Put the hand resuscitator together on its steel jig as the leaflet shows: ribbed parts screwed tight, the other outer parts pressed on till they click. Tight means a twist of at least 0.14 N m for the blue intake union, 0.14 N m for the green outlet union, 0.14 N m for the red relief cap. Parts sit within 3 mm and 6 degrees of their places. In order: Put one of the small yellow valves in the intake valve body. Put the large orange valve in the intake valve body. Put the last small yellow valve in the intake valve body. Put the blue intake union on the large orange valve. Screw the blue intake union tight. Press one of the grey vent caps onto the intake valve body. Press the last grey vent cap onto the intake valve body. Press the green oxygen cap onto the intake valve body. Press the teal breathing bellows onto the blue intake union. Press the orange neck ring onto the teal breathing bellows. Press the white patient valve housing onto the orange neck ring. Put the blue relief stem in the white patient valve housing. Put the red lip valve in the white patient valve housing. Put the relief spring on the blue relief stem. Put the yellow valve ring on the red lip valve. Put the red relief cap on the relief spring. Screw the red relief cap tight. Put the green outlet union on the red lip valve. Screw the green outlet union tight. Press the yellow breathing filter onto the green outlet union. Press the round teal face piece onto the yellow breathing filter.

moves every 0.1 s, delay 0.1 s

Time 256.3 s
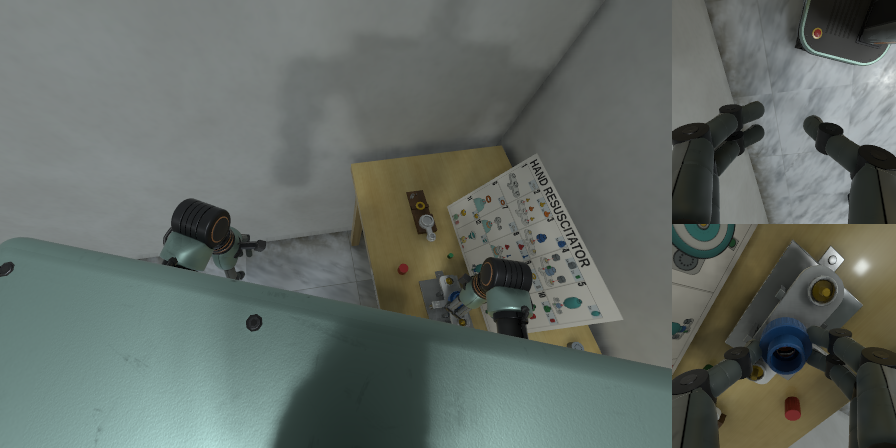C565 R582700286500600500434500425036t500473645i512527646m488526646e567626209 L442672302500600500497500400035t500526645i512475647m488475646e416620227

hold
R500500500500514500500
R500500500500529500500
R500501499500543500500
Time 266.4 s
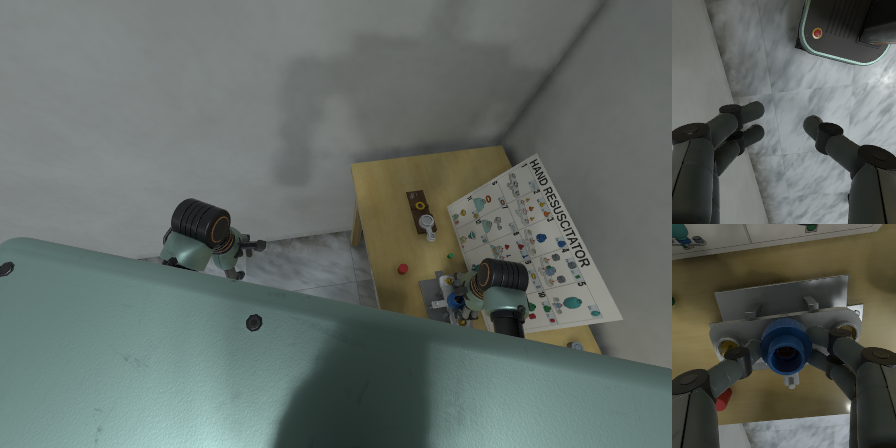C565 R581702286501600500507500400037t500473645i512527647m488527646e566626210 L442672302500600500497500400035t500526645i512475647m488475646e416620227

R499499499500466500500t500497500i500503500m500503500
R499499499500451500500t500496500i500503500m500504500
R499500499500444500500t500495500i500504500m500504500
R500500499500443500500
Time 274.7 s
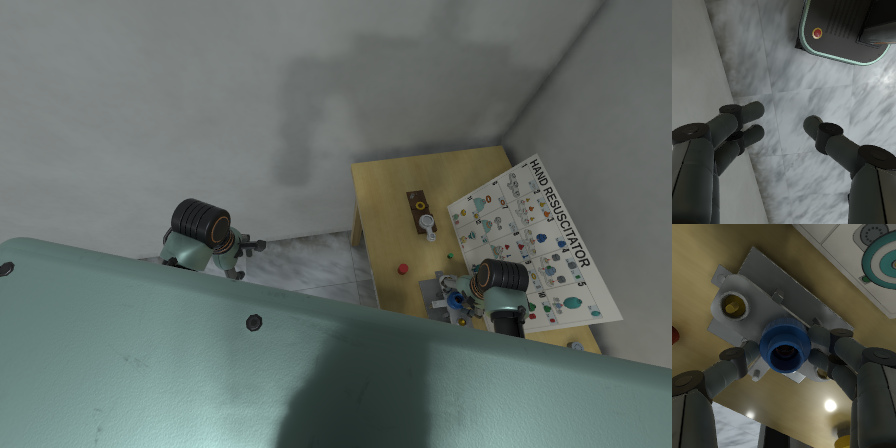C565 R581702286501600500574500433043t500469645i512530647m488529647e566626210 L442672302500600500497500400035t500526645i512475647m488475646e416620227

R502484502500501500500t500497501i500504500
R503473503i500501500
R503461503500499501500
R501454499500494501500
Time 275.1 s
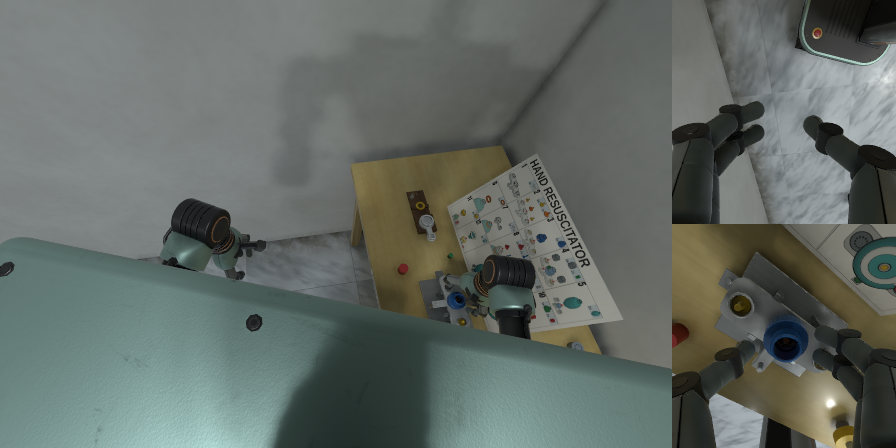C565 R582696287501600500574500432053t500465645i512535646m488534646e568625209 L442672302500600500497500400035t500526645i512475647m488475646e416620227

R499453493500488500500
R498460488500484500500
R497472485500482500500
R496484485499481500500
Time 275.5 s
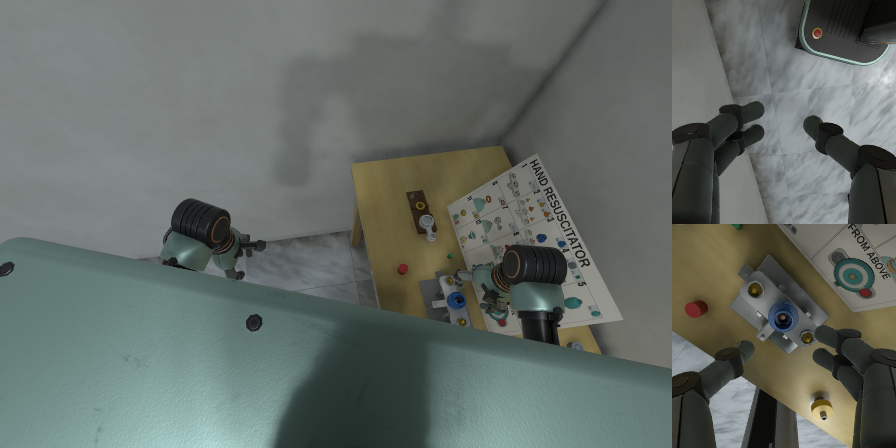C565 R582677285500600501583500444053t500465645i512535646m488534647e574624205 L442672302500600500497500400035t500526645i512475647m488475646e416620227

R496491486499480500500
R496495487500480500500
R497497487500481500500
R497500487500481500500
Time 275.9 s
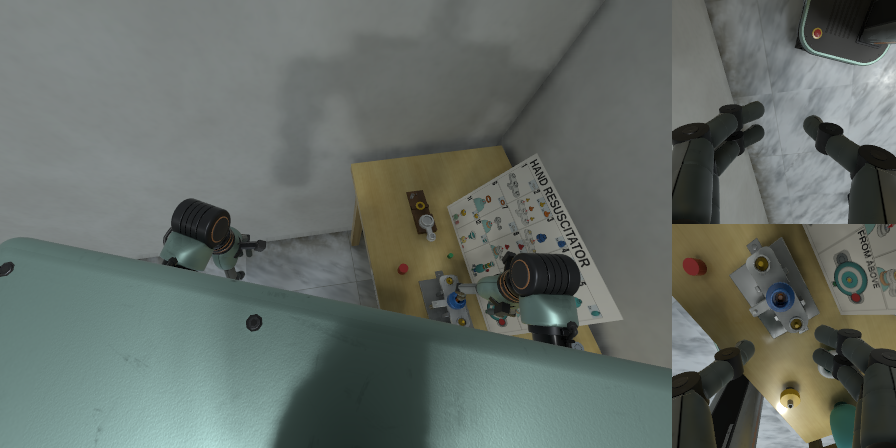C565 R580672279500600500595500470053t500465645i512535646m488534647e576621200 L442672302500600500497500400035t500526645i512475647m488475646e416620227

R497501488500481500500
R497503487500480500500
R497504488500481501500
R497505488500481501500
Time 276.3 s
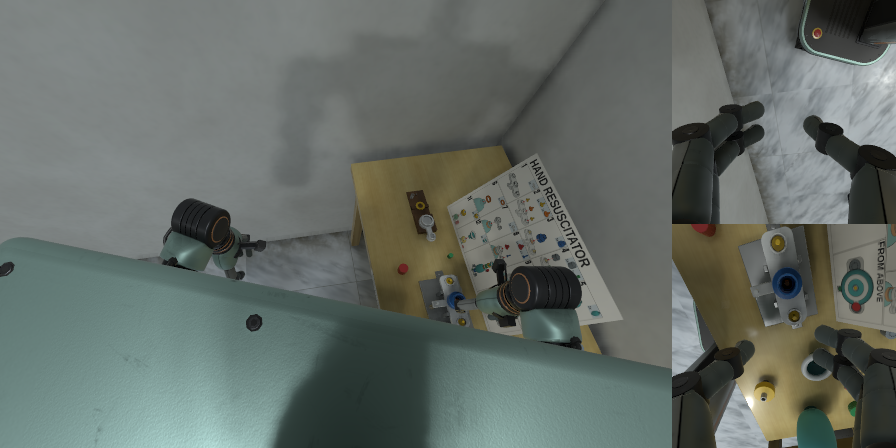C565 R579673274500600500600500498053t500465645i512535646m488534647e576619194 L442672302500600500497500400035t500526645i512475647m488475646e416620227

R497505488500481500500
R497505488500481500500
R496505488500481500500
R497505488501480500500
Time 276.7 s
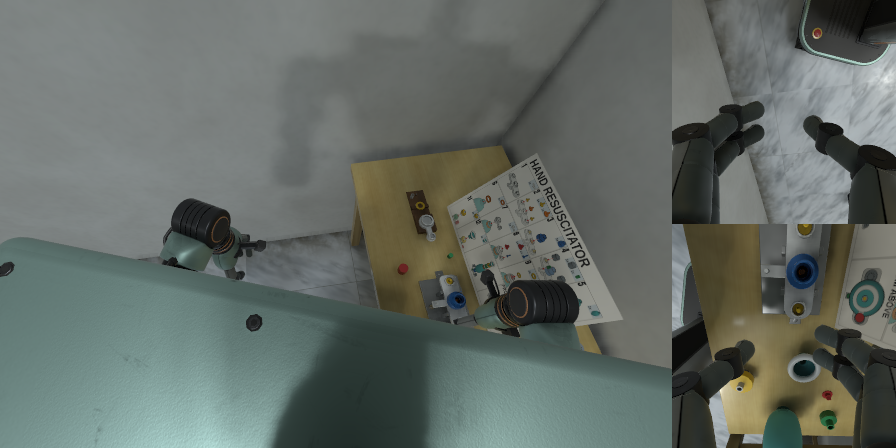C565 R578675269500600500597500526053t500465645i512535646m488534647e576616189 L442672302500600500497500400035t500526645i512475647m488475646e416620227

R497505487501480501500
R497505487500481501500
R497504488500481500500
R497504488500481500500
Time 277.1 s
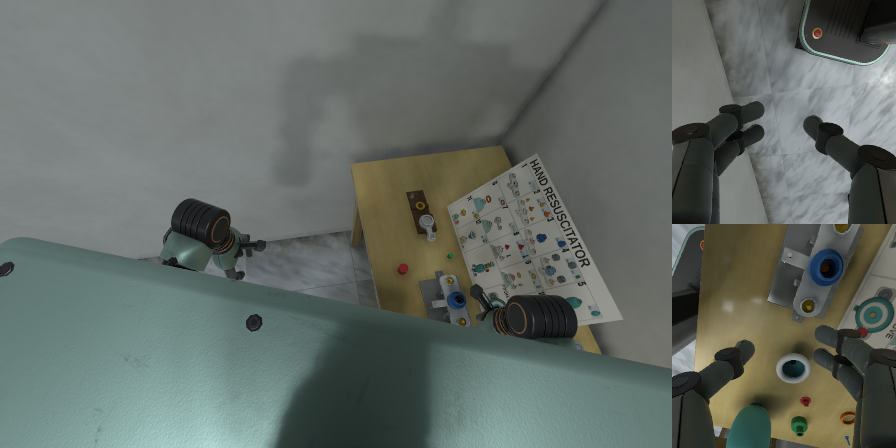C565 R576677264499600501585501552053t500465645i512535646m488534647e576613184 L442672302500600500497500400035t500526645i512475647m488475646e416620227

R498504489501481501500
R498504489501481501500
R498505489501481501500
R498503492500486500500
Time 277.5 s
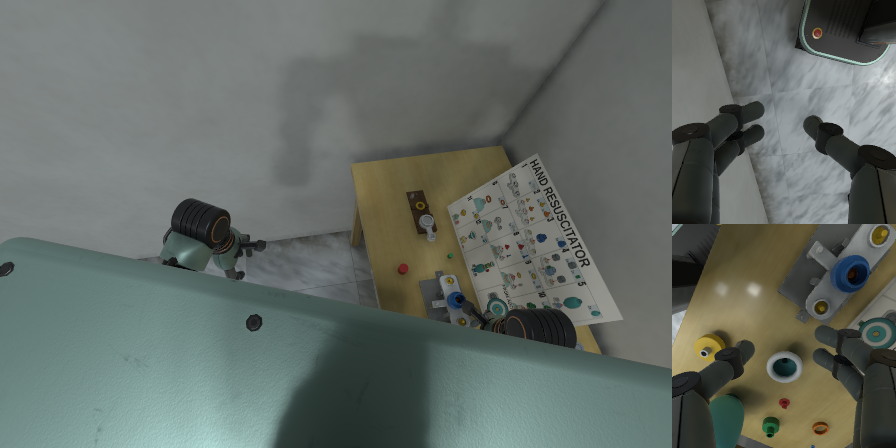C565 R576679259498600501567501574053t500465645i512535646m488534647e576610180 L442672302500600500497500400035t500526645i512475647m488475646e416620227

R499501496500493500500
hold
hold
hold
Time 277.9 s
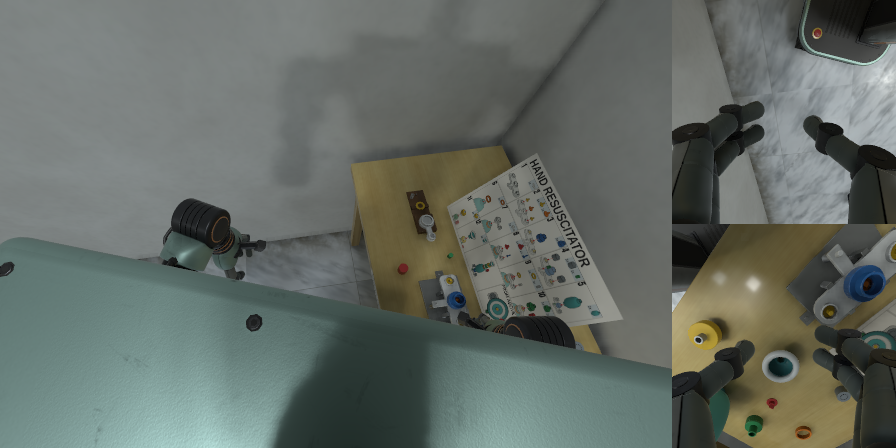C565 R575680257497600501557501582053t500465645i512535646m488534647e576609178 L442672302500600500497500400035t500526645i512475647m488475646e416620227

hold
hold
R501500500
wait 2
R500498499m500499500
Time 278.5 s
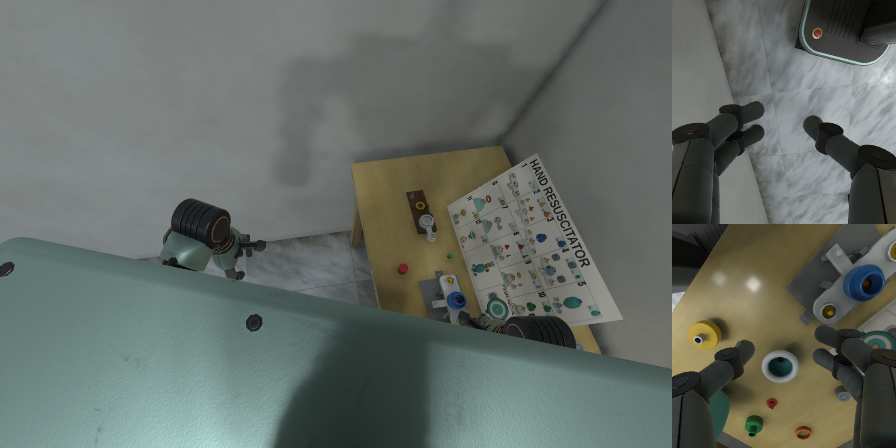C565 R575680257497600501557501582053t500465645i512535646m488534647e577609178 L442672302500600500497500400035t500526645i512475647m488475646e416620227

R502490499500497500500t500505500i500495500m500495500
R503482498500493501500
R504485497500488502500i500495500m500495500
R505494494499484502500t500504500i500495500m500496500
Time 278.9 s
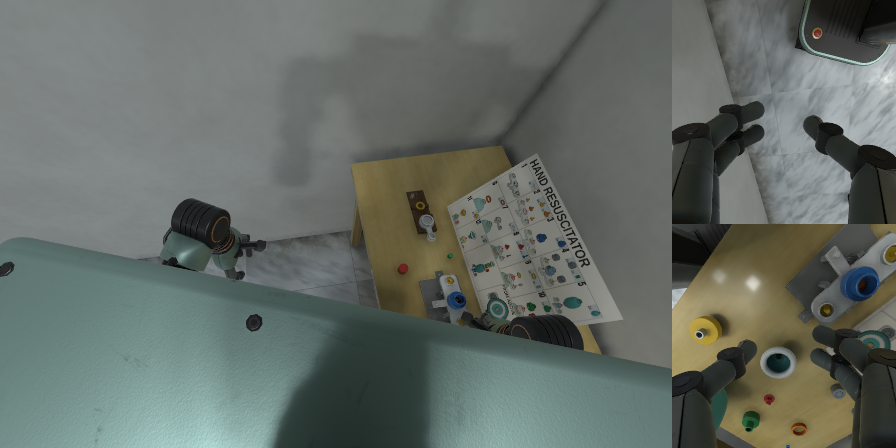C565 R576677257497600501553501585046t500468645i512532646m488531647e582606178 L442672302500600500497500400035t500526645i512475647m488475646e416620227

R506502493499482503500t500506499i500496499m500495499
R506506493499482503500t500502500i500498500m500498500
R507509493500482503500t500506499i500495499m500495499
R508512493501481503500t500499501i500500501m500501501
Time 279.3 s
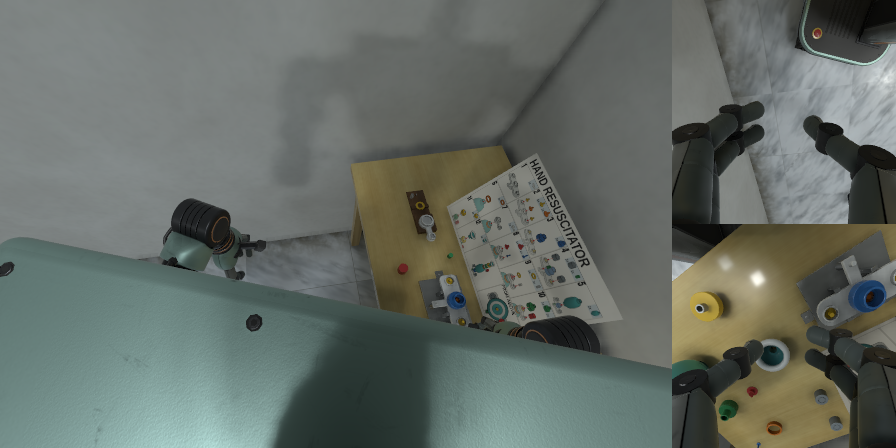C565 R578676254493600499531503595037t500473645i512527646m488526646e592601178 L442672302500600500497500400035t500526645i512475647m488475646e416620227

R510513492501482503500
R511513492501482502500
R512513493501482502500m500501500
R513513492501481502500
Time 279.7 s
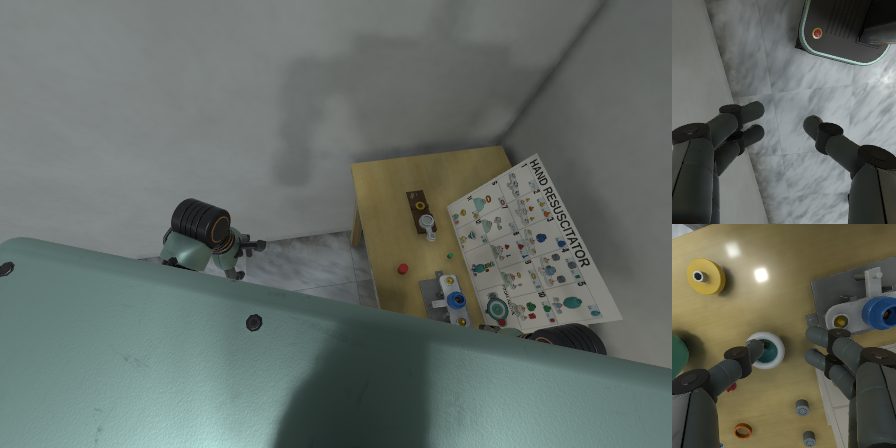C565 R582682251490599497504503600037t500473646i512527647m488527647e599597179 L442672302500600500497500400035t500526645i512475647m488475646e416620227

R515513492502481502500
R515513492502482502500
R516512493502482502500
R518511493503482501500
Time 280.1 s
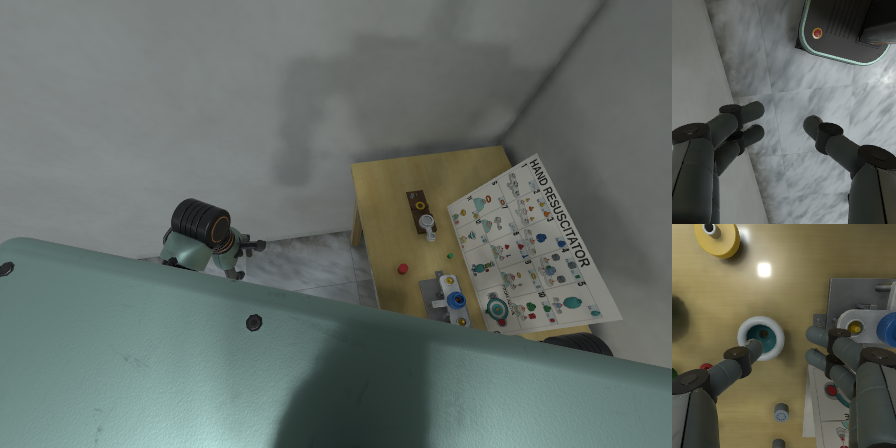C565 R588688248487599496476501597038t500472646i512527647m488527647e604593180 L442672302500600500497500400035t500526645i512475647m488475646e416620227

R520510494503482501500
R521510495503482501500
R523509496503482500500
R523508496504482499500
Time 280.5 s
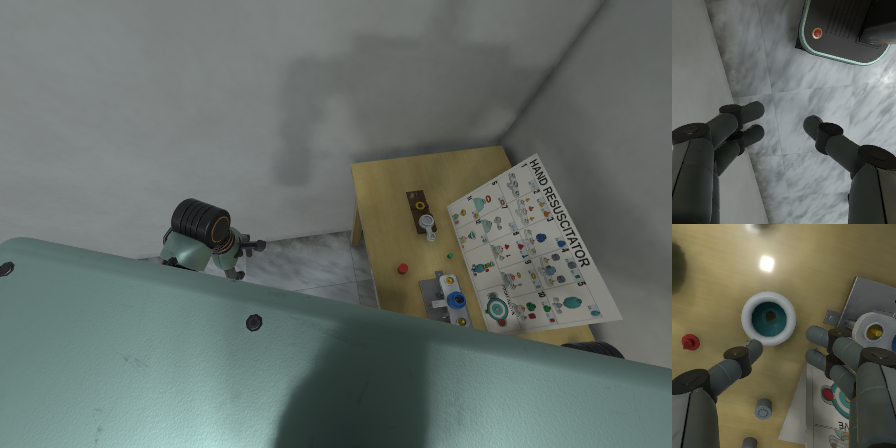C565 R596693245486599497452496587038t500472646i512527647m488527647e609590182 L442672302500600500497500400035t500526645i512475647m488475646e416620227

R524507497504482499500
R525507498504482498500
R526506500504481498500
R526505501504482497500
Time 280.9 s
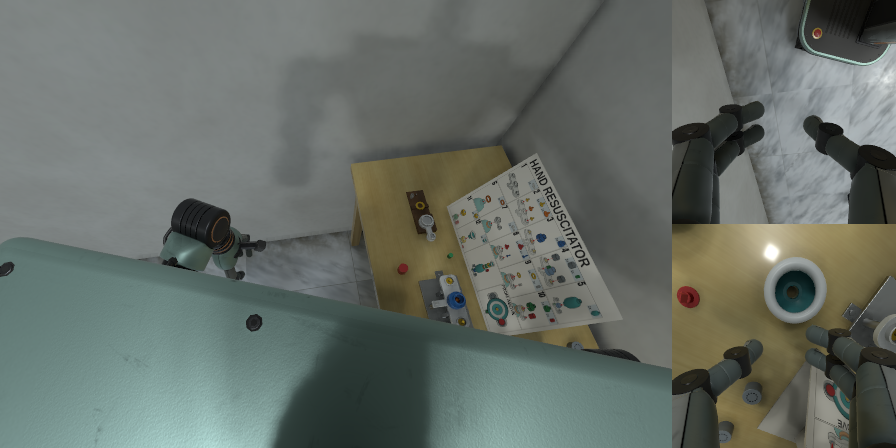C565 R607696244488599499430493571038t500472646i512527647m488527647e613587184 L442672302500600500497500400035t500526645i512475647m488475646e416620227

R527504502504482497500
R526504503504482497500
R526503504504482496500
R526503506504482496500
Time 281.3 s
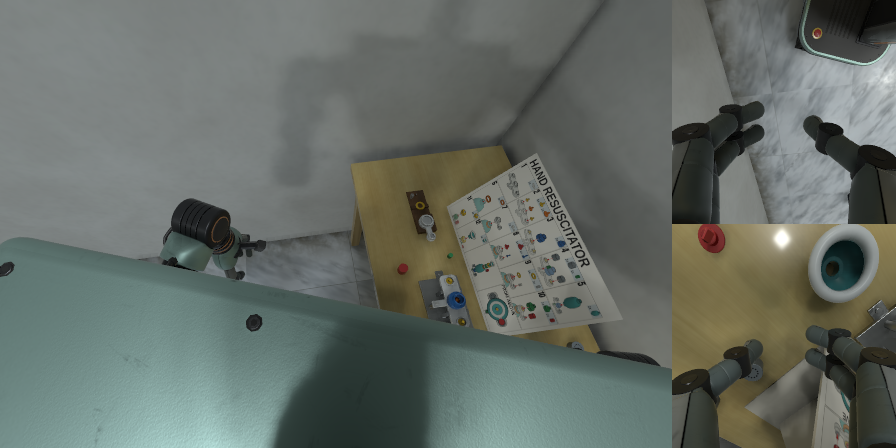C565 R618698245492600502414492550038t500472646i512527647m488527647e616585187 L442672302500600500497500400035t500526645i512475647m488475646e416620227

R523503508503482496500
R522503510503482496500
R519502512503482496500
R517502514503482496500
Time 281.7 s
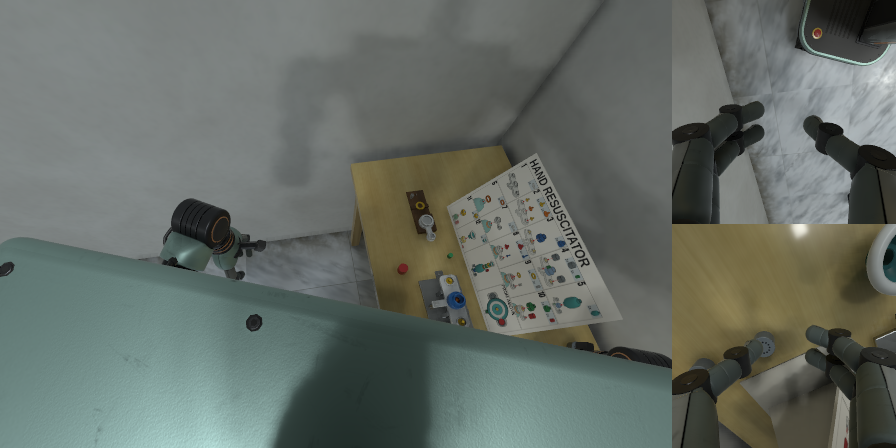C565 R629700248496600505403495525038t500472646i512527647m488527647e617587190 L442672302500600500497500400035t500526645i512475647m488475646e416620227

R515504514502482496500
R513506513502484496500
R508504508501490497500
hold
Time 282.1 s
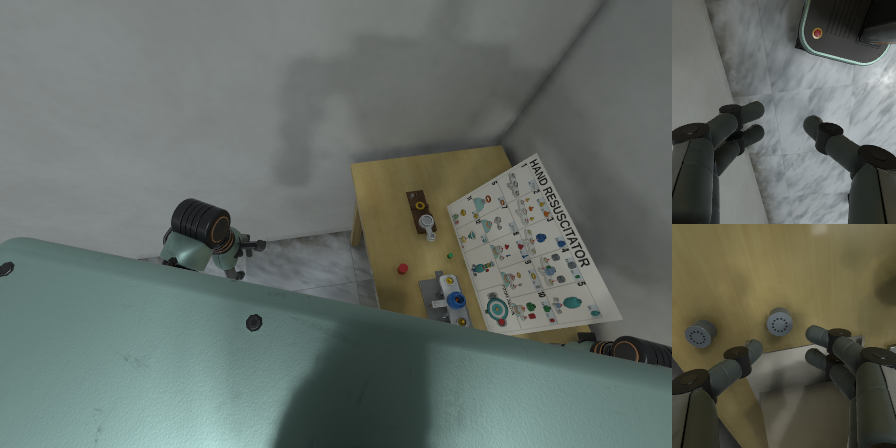C565 R636702254500600508400500499038t500472646i512527647m488527647e615592193 L442672302500600500497500400035t500526645i512475647m488475646e416620227

hold
R499499500
R499500500
R499507498500497500500
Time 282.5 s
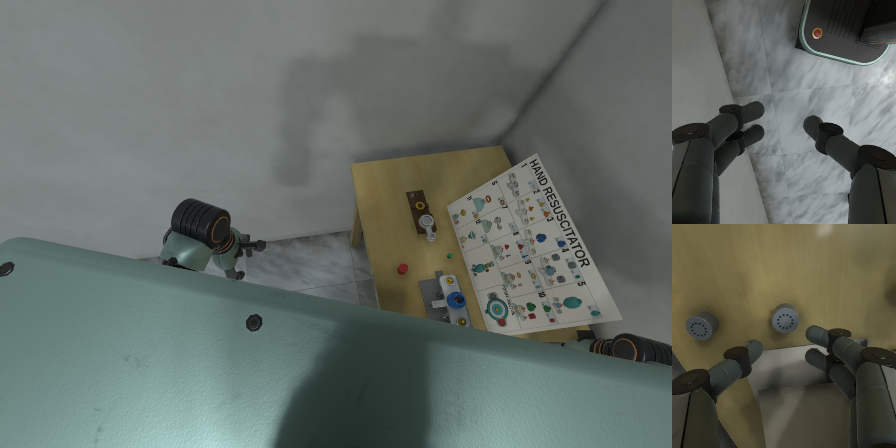C565 R637702255501600508400501496038t500472646i512527647m488527647e615593193 L442672302500600500497500400035t500526645i512475647m488475646e416620227

R500514496500494500500
R499517496500493499500
R499517497501494499500
R499517499501496499500
